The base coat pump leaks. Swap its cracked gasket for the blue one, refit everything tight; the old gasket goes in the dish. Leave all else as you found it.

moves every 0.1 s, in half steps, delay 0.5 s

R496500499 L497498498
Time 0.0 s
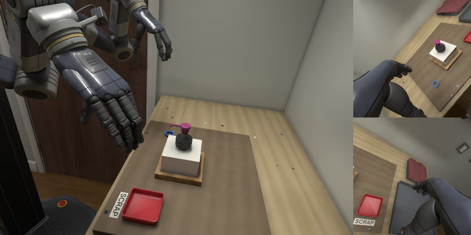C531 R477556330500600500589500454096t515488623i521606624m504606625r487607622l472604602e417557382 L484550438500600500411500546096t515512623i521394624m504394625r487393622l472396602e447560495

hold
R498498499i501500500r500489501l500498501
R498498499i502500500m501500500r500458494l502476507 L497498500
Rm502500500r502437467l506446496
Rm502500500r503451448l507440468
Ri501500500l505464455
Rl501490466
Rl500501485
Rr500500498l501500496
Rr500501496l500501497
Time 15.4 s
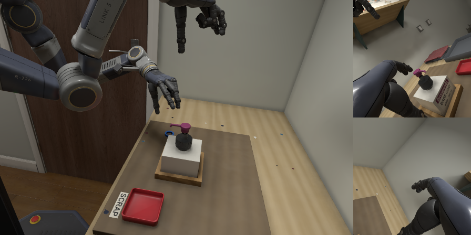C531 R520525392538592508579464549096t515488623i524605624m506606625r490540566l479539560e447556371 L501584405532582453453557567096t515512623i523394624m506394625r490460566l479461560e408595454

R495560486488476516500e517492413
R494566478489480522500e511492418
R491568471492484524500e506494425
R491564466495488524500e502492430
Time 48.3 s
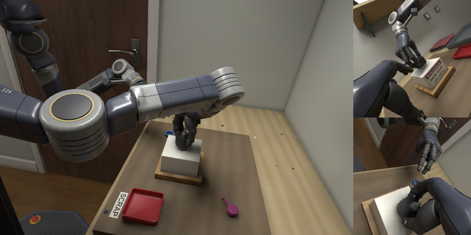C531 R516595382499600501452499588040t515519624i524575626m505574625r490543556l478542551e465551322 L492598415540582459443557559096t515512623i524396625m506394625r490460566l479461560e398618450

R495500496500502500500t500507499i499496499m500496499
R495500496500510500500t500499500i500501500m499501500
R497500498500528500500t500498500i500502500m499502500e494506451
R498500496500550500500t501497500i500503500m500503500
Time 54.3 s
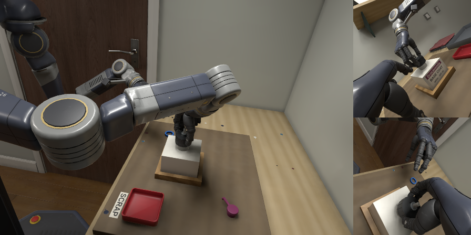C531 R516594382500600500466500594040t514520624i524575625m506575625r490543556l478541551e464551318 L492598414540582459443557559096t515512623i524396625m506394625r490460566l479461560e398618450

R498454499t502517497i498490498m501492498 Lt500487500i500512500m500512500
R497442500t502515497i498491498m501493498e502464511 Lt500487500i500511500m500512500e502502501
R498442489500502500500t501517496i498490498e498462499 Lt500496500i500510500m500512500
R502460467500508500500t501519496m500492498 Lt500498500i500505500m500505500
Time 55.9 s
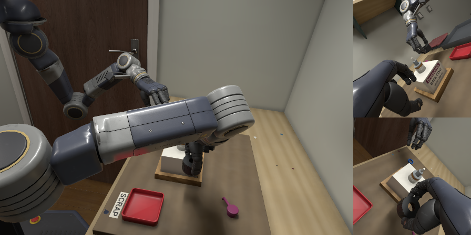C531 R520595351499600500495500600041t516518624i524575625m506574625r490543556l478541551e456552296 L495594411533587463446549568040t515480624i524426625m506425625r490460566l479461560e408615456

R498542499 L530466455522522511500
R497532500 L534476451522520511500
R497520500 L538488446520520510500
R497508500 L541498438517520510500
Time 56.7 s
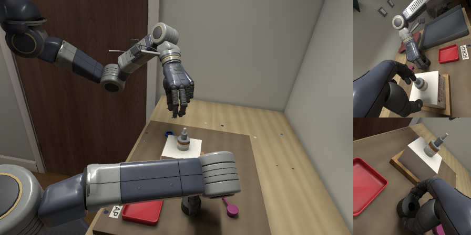C531 R521618342499600500505500600041t516518624i524575625m506574625r490543556l478541551e451565292 L508579394507599488466513593042t515482624i524425625m506424625r490460566l479461560e447582458

L500520500
L498510503
hold
hold
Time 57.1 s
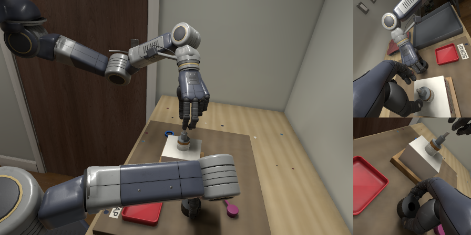C531 R521619342500600500505500600041t516518624i524575625m506574625r490543556l478541551e451566293 L515582382500600500477500597042t515482624i524425625m506424625r490460566l479461560e456568445

hold
hold
R498500503
R498500506 L496498502
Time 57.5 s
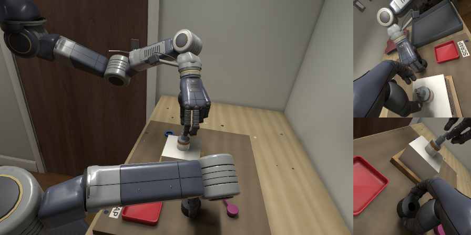C531 R521619342500600500505500600041t516518624i524575625m506574625r490543556l478541551e451566292 L516585382500600500478500597042t515482624i524425625m506424625r490460566l479461560e455569444

hold
L498498503
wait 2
R498498503t500511498i499494499m500496499 L497510500t500495500i500505500m500504500
R498496503t500501500i500499500m500499500 L496520502
R499492502t500499500i500501500m500501500e502490501 L496524502t500495500i500505500m500504500
R497484500t500498500i500503500m500503500 L498524503t500496500i500505500m500504500
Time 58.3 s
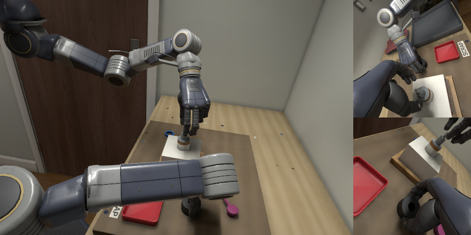C531 R521619343500600500505500600041t516518624i524575625m506574625r490543556l478541551e451566293 L516585382500600500477500597042t515482624i524425625m506424625r490460566l479461560e455569444

R496476499t500497500i500504500m500504500 L497518500t500496500i500505500m500504500
R497466500t500493500i500507500m500507500r500499502l500499501 L497512500t500496500i500505500m500504500
R499460502t500490500i500509500m500510500r500497503l500499503 L497506500t500496500i500505500m500504500
R498460503t500493500r500497504l500499503 Lt500496500i500505500m500504500
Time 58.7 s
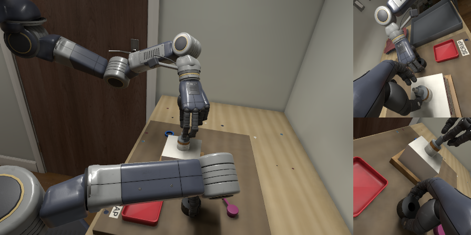C531 R521619343500600500504500600042t515517624i524575625m506574625r490543556l478541551e451566293 L516587382500600500478500597035t515478624i524428625m506427625r490460566l479461560e455571444

R497466500r500499506l501499505 Lt500496500i500505500m500504500
R497474500r500500505 Lt499496500i500505500m500504500
Rr500499503l500500503 Lt499495500i500506500m500504500
R497496500r500500502l500500502 Lt499500500i500501500m500504500
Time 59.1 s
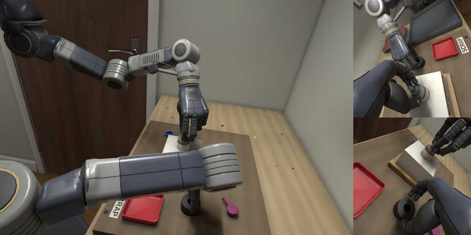C531 R522613343500600500505500600055t515511624i524582625m506581625r490542557l478541552e452563292 L516592382500600500477500597024t515473624i524435625m506433625r490460566l479461560e454573445

Rr500500502l500500502 Lm500504500
Lm500505500
Lm500505500
Rt500498500i499503500m500495499 Lt501493498i499504499m500500499l500500499
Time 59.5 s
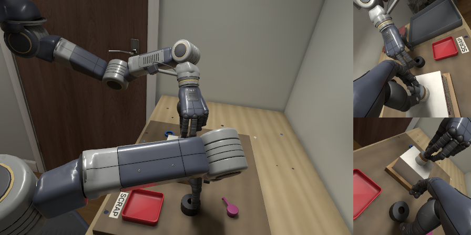C531 R521607343500600500504500600066t515506624i524587625m506587625r490540563l479540557e452560291 L516592382500600500477500597015t515469625i524441626m506438625r490460566l479461560e454573445

Rt500493501i496509501m499478490 Lt501492498r500499498l501500497
Rt500486500i494515500m499464472 Lm500500499r500500497
Rt500485498i493514498m500466460 Lt501494499m500502499r500500497l501500497
Rm501481463 Lt501495499m500503499r500500497
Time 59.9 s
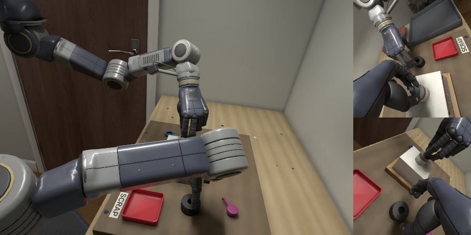C531 R521607343500600500504500600066t515506624i524587625m506587625r490540566l478540559e452560291 L516592382500600500477500597013t514470625i524441626m506442626r490460566l479461560e454573445

Li500504499r500499498l500499498
hold
Rt500499500m500500497
hold
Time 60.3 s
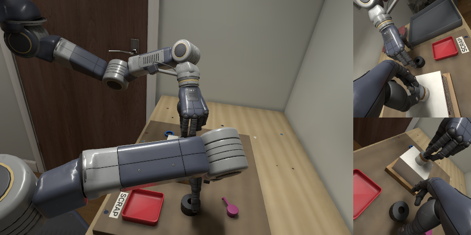C531 R521607343500600500505500600068t515495625i519601626m505555605r490540566l478540559e452560291 L516592382500600500477500597012t514468624i524441626m506441625r490460563l479461557e454573445

Rt500510501i500496501 L498496503t501489497i498506498m500504498
Rt500512502i499489502 L498482503t502484495i498508497m500507497r500499498l500499498
Rt500513501i499488501 L497464500r500500497
Rt500512500i500487500 L497456500r500499497l500499498e513468499
Rt500510500i500489500 L497450500i498508497r500499498l500499498
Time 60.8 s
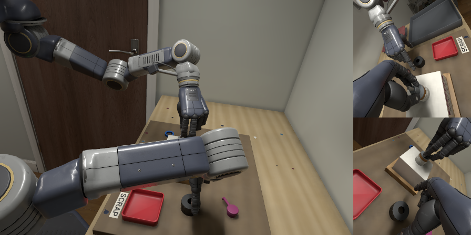C531 R521607343500600500505500600072t515488623i516606624m506543575r490540566l478540559e452560291 L516592382500600500477500597011t515468624i524442626m506442625r490459561l479460555e454573445

Rt500511500i500488500 L498438503r500499498
Rt500502500i500498500 L496428502
Rt500506500i500495500m500500499r500500499l501500499 L496426502497500500500
R496496502503500500500t500502500i500495500m501500500r500500501l501499500 L496432502492502501500
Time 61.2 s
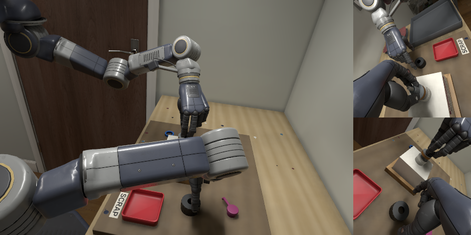C531 R522607343500600500505500600055t515499625i515595626m506544574r490540566l478540559e452560291 L516588382500600500478500597010t515467624i524442626m507442625r490459559l478459554e455571444

R496492502506502502500t500503500i500495500m500500501r500500501 L491456506480504500500
R494486501511502506500t500503500l500500501 L488480509470504497500
R489480502517502507500t500504499i500495499m500500499r500500499e497502498 L488494513464506498500
R486476502520504510500t500502500i500499500m500500499r500501500e496500495 L488496513464506498500
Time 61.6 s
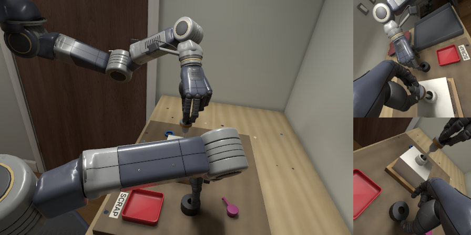C531 R522607343500600500504500600036t515511625i515582626m506544574r490540566l478540559e452560291 L516575382500600500477500597010t515467624i524442626m507442625r490458557l478458552e457563444

R486470499524506511500t500503500i500496500 L487496511464506498500
R484466501531506513500t500499500i500502500 L488496509461506499500
R482466501531506515500t500499500 L488498509461506499500
R482464501531506515500t500499500 L487498511464506498500
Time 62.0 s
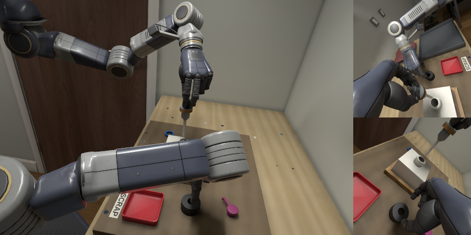C531 R521605343498600505505495600031t515515625i515578626m506544575r490540566l479539559e452560291 L515565382500599486480514597010t515467624i524442626m507442625r490458557l478458552e457562445

R482464501534506515500 L487496511464506498500
R482466501534506515500 L487496508463506500500e480536500
R482466501531506515500 L487498508463508500500
R480466503531506515500 L488498509462508497500
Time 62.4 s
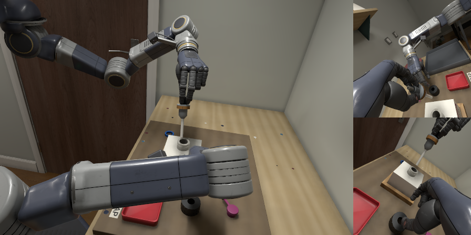C531 R518599344490597524510477597026t515518624i515575625m506543574r490541566l479539560e450562289 L512564383500591458485541590010t515467624i524442626m507442625r490458557l478458552e453574448

R480466503531506515500 L487498508462506497500
R482466501534506515500e485524497 L488500506463506500500
R480466503534506515500 L488500506463506500500
R480468503531506515500 L488500506464506498500
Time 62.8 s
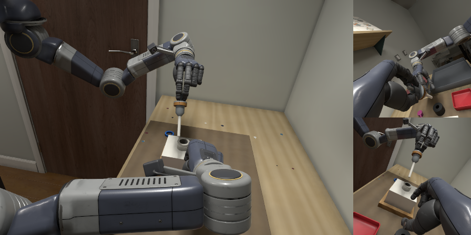C531 R515592345482588545517458589028t515517624i515577625m506543574r490541566l479539560e447568288 L511563384499578437488562577010t515467624i524442626m507442625r490458557l478458552e448583448

R482468504531506515500 L488500506464506498500
R482468504532506514500 L488498506461506499500
R479468505534506515500 L488498506461508499500
R479466505534506515500e473552520 L488500506464508498500
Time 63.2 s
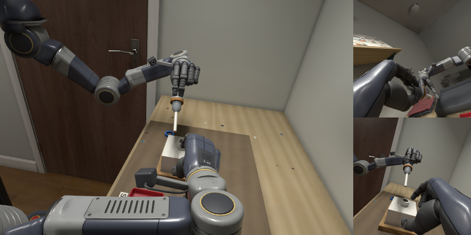C531 R510583346475569568529438573028t515517624i515577625m506543574r490541566l479539560e443574286 L508562385496554416493584554010t515467624i524442626m507442625r490458557l478458552e444591445

R479466505532506514500e473556530 L489500504466506499500
R481468506531506515500e473556533 L488500503467506498500
R481470506531506515500 L489498504470506497500
R481468506532506514500e468548533 L493498502476504499500
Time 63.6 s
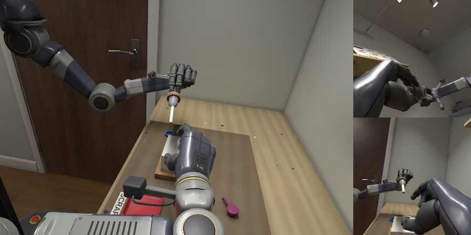C531 R506575347472547584539426555028t515517624i515577625m506543574r490541566l479539560e438582286 L506561386492528404496596528010t515467624i524442626m507442625r490458557l478458552e440596441

R479468505532506514500e469546539 L493498500483502500500
R480472507529506514500e470540537 L493500502488502499500
R482476507524504511500
R486480505521504508500
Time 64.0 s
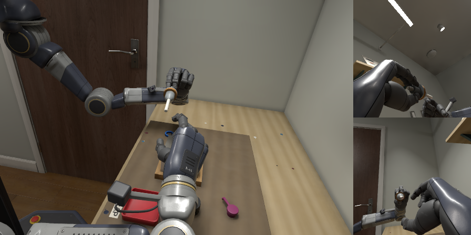C531 R503567348472522594551420533028t515517624i515577625m506543574r490541566l479539560e431594292 L504560387487501401498600501010t515467624i524442626m507442625r490458557l478458552e438598435

R490484503515502506500 L497498500
R490488503509502504500
R493494502505502504500
R496498502502500501500
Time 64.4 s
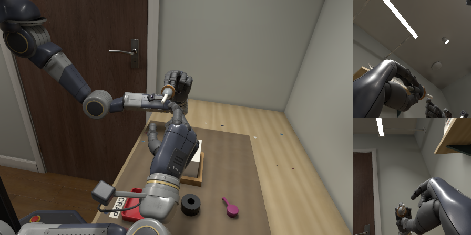C531 R499559349476496597560421512028t515517624i515577625m506543574r490541566l479539560e424604299 L502560387485487402498599487010t515467624i524442626m507442625r490458557l478458552e438598432

hold
hold
R500502517501500498500 Lt502483495i498510497m499508497r499499499
R504506535503500500500e510508527 Lt503476491i498513495m499511495
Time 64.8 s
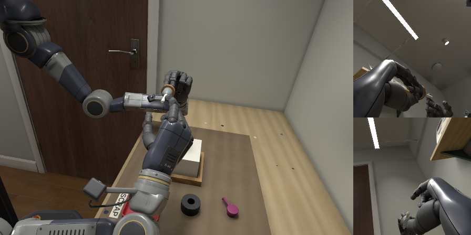C531 R497555349478483596565424501028t515517624i515577625m506543574r490541566l479539560e419608303 L502560387485486402498599486010t515467624i524442626m507442625r490458557l478458552e438598432

R506508549503498500500 Lt503475491
R506506559 Lt503475490i497514494m499512494l500500499
R507506565
R507508568
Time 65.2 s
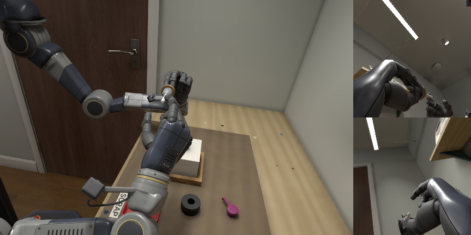C531 R497555349479482596565424500028t515517624i515577625m506543574r490541566l479539560e419608303 L502560387485486402498599487010t515467624i524442626m507442625r490458557l478458552e438598432

R507506562
R506504556
R504504545
R502502534
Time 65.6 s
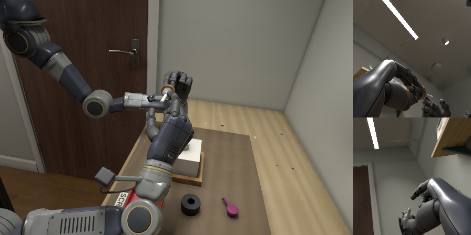C531 R498557359477481595565424500028t515517624i515577625m506543574r490541566l479539560e421610309 L502560387485486402498599487009t514467624i525443625m507443625r490457556l478458551e438598432

R503502527r500499500e506502519
R501502523e504502518
R499502514e502500507
hold
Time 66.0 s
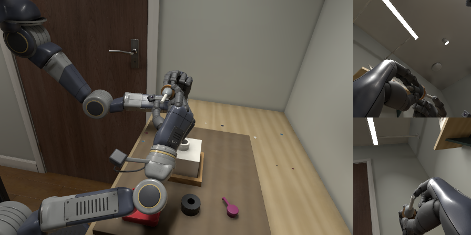C531 R500558373477480595565424500028t515517624i515577625m506543574r490541566l479539560e424610313 L502560387485486402498599487009t514466624i525443625m506443625r490457556l478458551e438598432

R497498500 L497498500
hold
Lt505475490
hold
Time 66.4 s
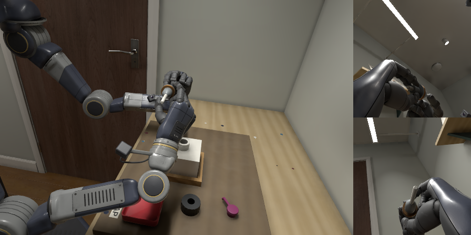C531 R501559380478481595565424500029t515517624i515577625m506543574r490540566l479539560e425610317 L502560387485486402498599487008t514466624i525443625m506443625r490457556l478458551e438598432

hold
R497498498
hold
hold
hold
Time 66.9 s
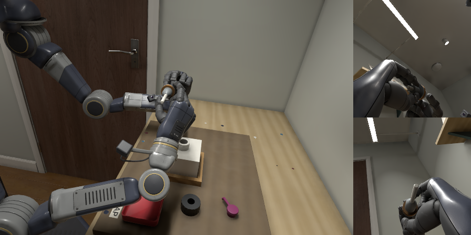C531 R501559380478481596565424500029t515517624i515577625m506543574r490540566l479539560e425610317 L502560387485486402498599487008t514466624i525443625m506443625r490457556l478458551e438598432

R499500502t500509500i500492500
R499500504t500512500i500489500
Rt500508500i500492500
Rt501512497i502488497m500500499r500501499l500500499
Rt503532487i505468487m500500497r500500497l500500497
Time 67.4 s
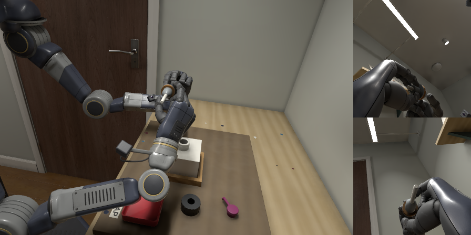C531 R501559380478481596565424500029t515517624i515577625m506543574r490540566l479539560e425610317 L502560387485486402498599487008t514466624i525443626m506443625r490457556l478458551e438598432

Rt507549473i509453473m500500497
R497498498t507550470i507451469m500500497r500500497l501500497
R496498492t509551470i506449468m500500497r500500497
R497496488t509548472i509447468m500500497r500500497l501501498 Lt506478492m500511495
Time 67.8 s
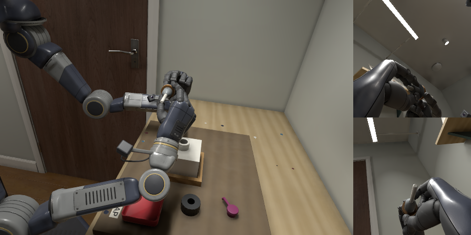C531 R502559380478480596565424500018t515524625i515571626m506543574r490540566l479539560e425610317 L502560387485486402498599487008t515466624i525443626m506443625r490457556l478458551e438598432

R499494484i510445467m500500497r500500497l500501498 Lt506476491i496515494m500512494
R500494483t509545473m500500497r500500497l500500498
R500494480m500500497l500500498 Lm499512494
R499494477m500500497r500501498l500501498
